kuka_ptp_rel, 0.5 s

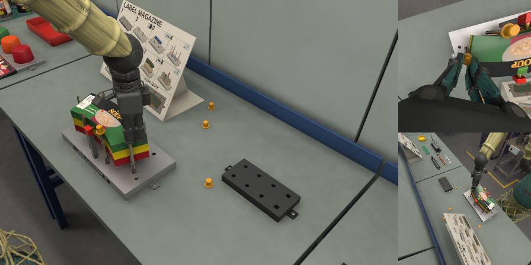R joints 160 16 6 124 -27 -40 42, 593 -252 171, -1 0 -100, 34 94 -1, 15. Torso joints 605. Base. Camera 341 -927 784, 42 63 -65, 83 -55 1

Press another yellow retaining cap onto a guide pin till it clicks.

PTP_REL {A1 0.11, A2 -0.19, A3 -0.05, A4 0.08, A5 -0.07, A6 0.37, A7 0.13}
GRIP(31.6)
